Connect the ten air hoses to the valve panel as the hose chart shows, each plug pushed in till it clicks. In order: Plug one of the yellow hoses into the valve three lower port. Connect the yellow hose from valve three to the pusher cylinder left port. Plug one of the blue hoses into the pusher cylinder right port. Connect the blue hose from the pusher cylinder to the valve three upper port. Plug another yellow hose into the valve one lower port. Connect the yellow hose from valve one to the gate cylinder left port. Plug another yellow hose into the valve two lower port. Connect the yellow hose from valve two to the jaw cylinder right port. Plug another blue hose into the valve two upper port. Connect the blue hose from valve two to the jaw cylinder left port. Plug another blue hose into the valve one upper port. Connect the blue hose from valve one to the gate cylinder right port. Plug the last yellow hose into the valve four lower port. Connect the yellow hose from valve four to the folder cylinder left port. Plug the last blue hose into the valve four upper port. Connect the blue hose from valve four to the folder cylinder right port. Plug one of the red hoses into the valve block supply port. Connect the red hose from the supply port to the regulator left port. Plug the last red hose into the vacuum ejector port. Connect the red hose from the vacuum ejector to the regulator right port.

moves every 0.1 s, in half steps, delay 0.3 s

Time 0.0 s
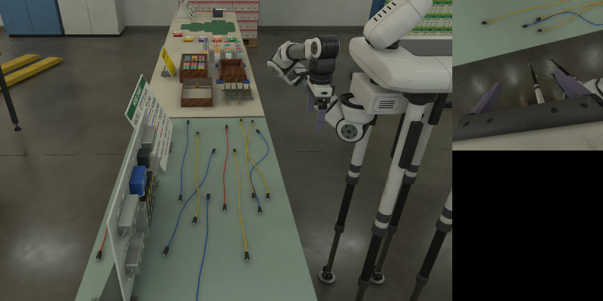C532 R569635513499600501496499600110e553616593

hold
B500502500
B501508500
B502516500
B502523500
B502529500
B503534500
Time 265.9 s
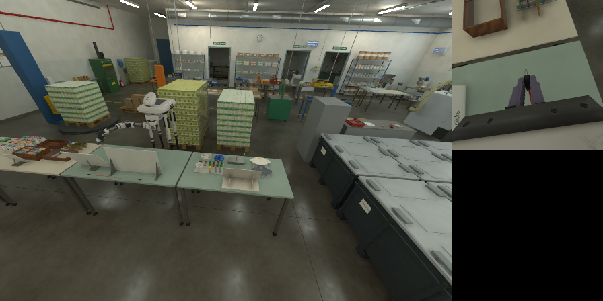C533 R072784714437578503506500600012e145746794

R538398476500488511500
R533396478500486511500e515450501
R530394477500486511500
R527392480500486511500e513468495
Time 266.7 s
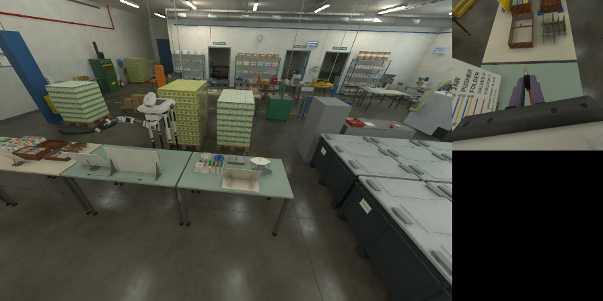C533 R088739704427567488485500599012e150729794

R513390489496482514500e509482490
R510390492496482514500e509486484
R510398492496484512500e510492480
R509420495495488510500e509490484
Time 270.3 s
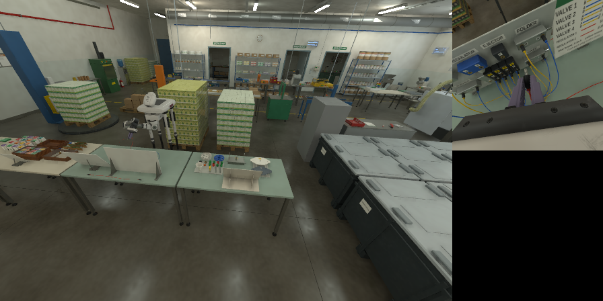C533 R221741668478573436405500532012e167737753

R590564473508488497500e545522453
R588566472508488497500e549524453
R584568468508488497500e550528455
R577572465506488498500e547532460
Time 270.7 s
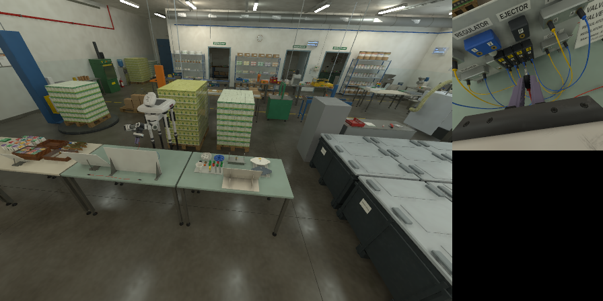C533 R243757660486578439403500522012e177741741

R568576459504488499500e550536461
R555582451504490499500
R540586444502492499500
R525588438500494500500
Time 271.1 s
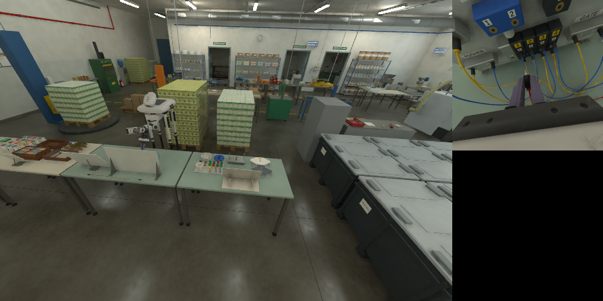C533 R259773652492581442401500514012e188748732

R514584436500496500500
R505570441
R499552454497498499500
R495526474
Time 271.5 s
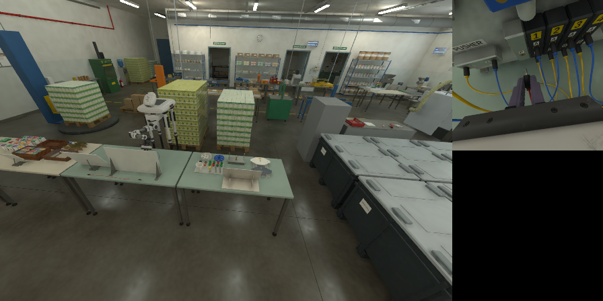C533 R264790640493582442401500511012e197759727

R497508491
R497498499500500500500
hold
R499500498
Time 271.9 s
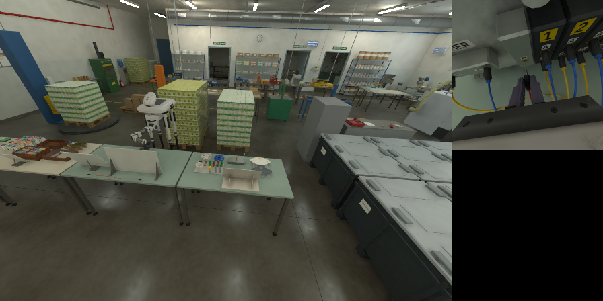C533 R264797633494581442400500510012e199763725

R496500489
R495500480
R496500476
R496502476
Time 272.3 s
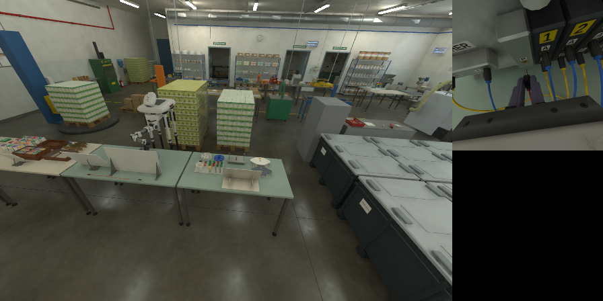C533 R263797632494581442400500510012e200763725

R498500484
R499498492498500501500
hold
hold
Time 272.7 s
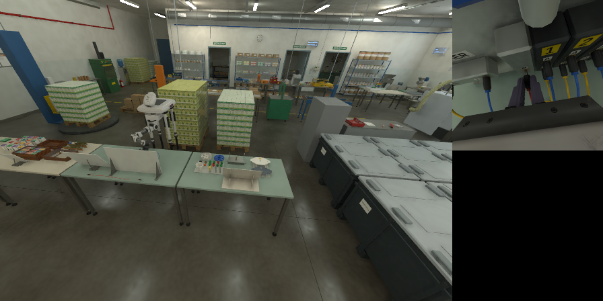C533 R263797628494582442400500510012e202763724

R498498488
R497500478
R498500475496502499500
R497500473494502500500
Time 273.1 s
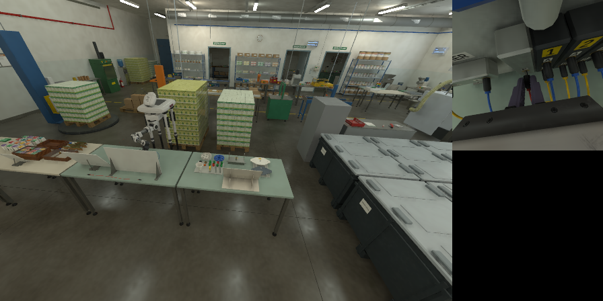C533 R262797627494581442400500510012e203763724

R498502475492500501500
R498502475
R498502475489500500500
hold
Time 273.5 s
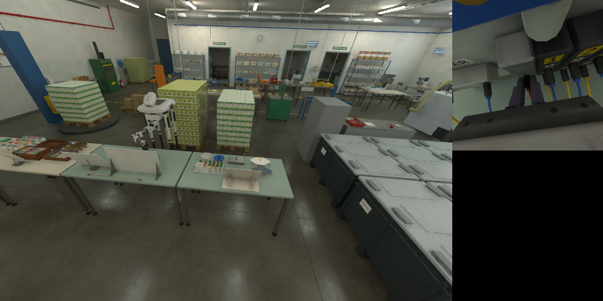C533 R262797626493581442401499511012e205764724

hold
R499500490496500499500e494492502
R499500503497500499500
R499500504
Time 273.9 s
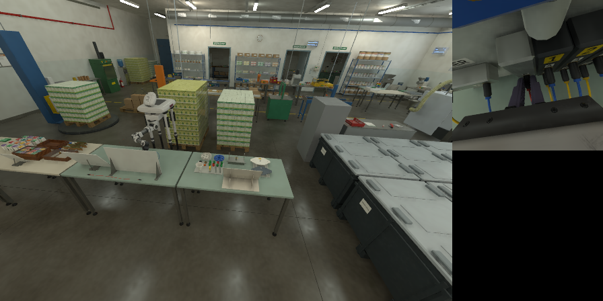C533 R262797626493581442401500511012e204764724

R499498504500500500500
hold
hold
R500500500500500500500
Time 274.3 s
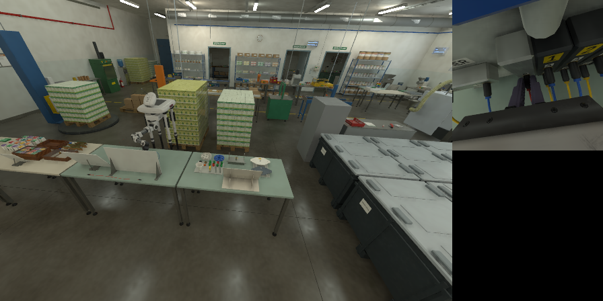C533 R262797626494580441401500511012e203763724

hold
hold
hold
R500500500
hold
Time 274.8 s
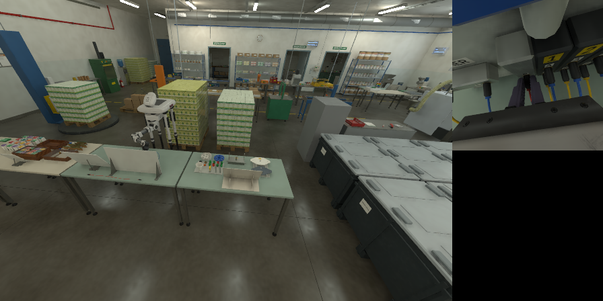C533 R262797626494580441401500510012e203763724

hold
hold
R500500500500500500512
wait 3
R499496504
R498476520502502499500
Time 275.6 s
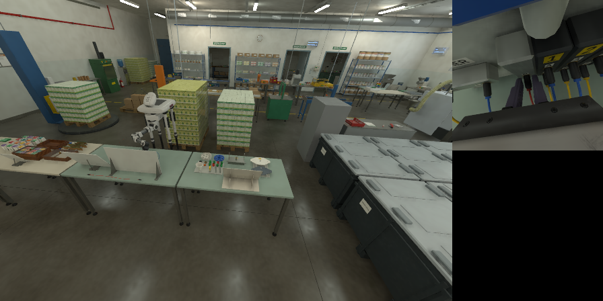C533 R262797626494580441401500510024e203763724

R494452536502504499500
R477432550500512500500
R459426559500522500500e464456517
R439434562501530502500
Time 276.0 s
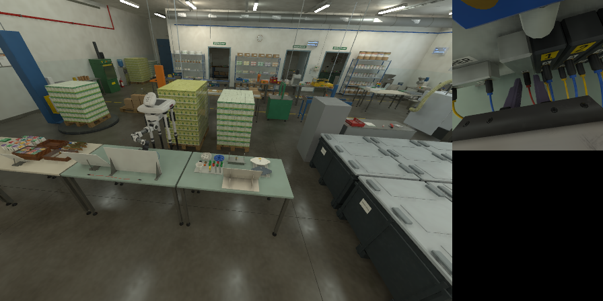C533 R262792630493581441401500512024e201761725

R426450560503534501500
R417470559502538499500e450484528
R410488557500538500500e447488531
R407502556501538502500e448494533
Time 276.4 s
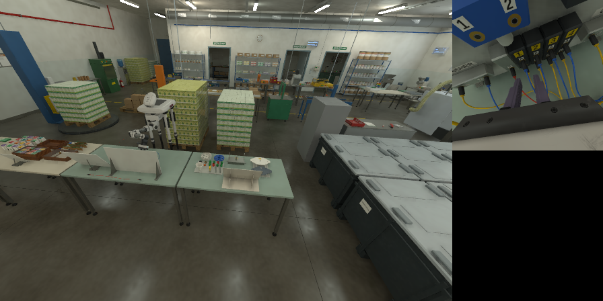C533 R248777645480581445406500535024e192753729

R405512556503540501500e446482540
R405518555502540499500e447456548
R403518555502538499500e447448555
R403520557502538499500e453452554
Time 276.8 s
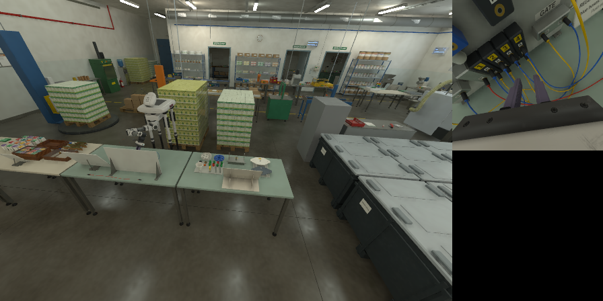C533 R228778657465581453420500560024e180750737

R405520556502538499500e458470551
R407520554502538499500e460486548
R407520554502538499500e467474550
R407518556503538501500e467476552
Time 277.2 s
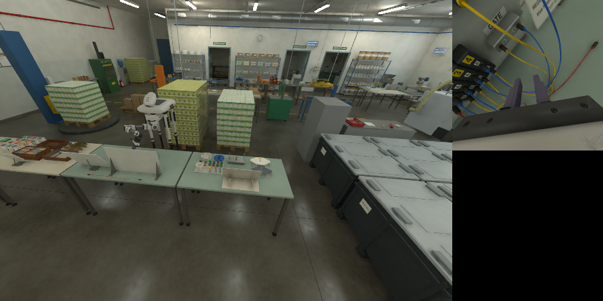C533 R207783669453581465440500580024e169741749

R407518556501538502500e468494547
R407520556500538500500e466506548
R407522554502538499500e465510550
R408528553502536499500e475492549
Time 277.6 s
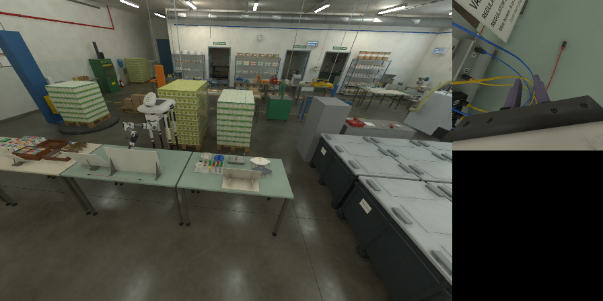C533 R189786680446581478462500593024e161738760

R411538548500536500500e482484545
R418552537500532500500e482504534
R425570528500528500500
R434584519500522500500
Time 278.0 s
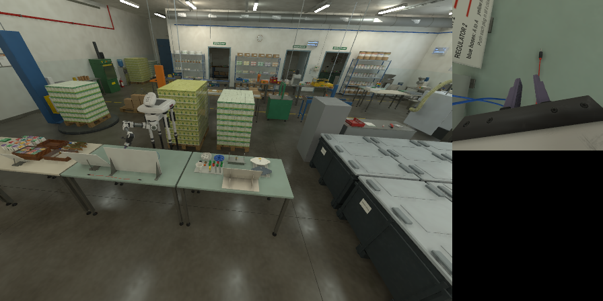C533 R169793692443582494489500599024e155737771

R444588511500518500500e487548505
R458576506500512500500e493538498
R470554504500508500500
R484528502500504500500
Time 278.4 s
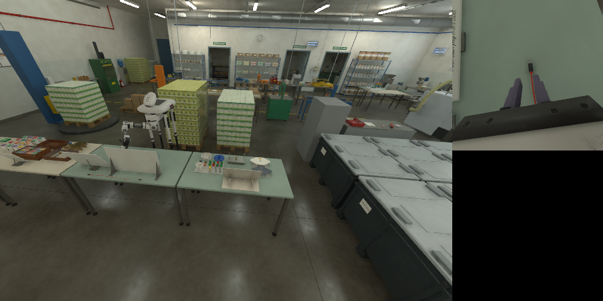C533 R153810696443582505508500600024e151746774

R496508499
hold
hold
hold
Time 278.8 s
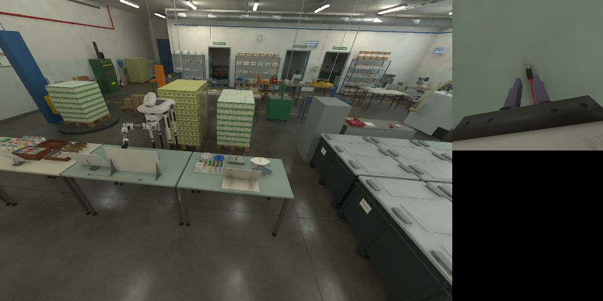C533 R149817697443582507512500599024e150750774

R498502501
R485510505500502500500
R474522509
R475534509
R483536506
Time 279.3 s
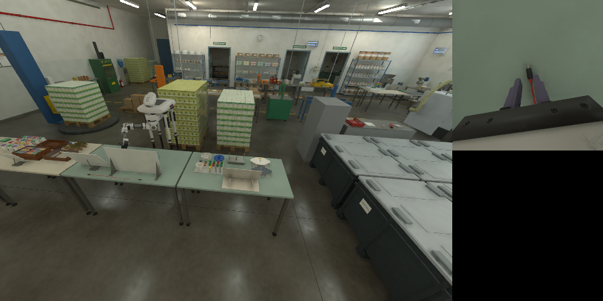C533 R147819698443582507512500599024e150750775

R492524503
hold
hold
hold
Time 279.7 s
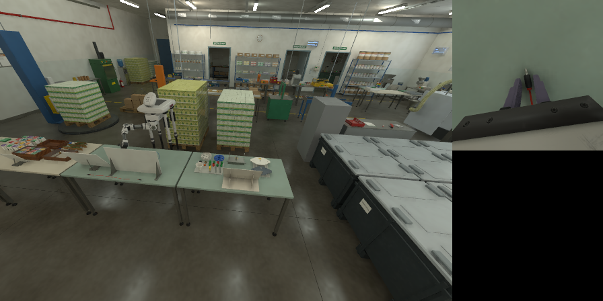C533 R144825699443582507512500599024e149754776

hold
R498500501500500500475
R498498501
Re501494497
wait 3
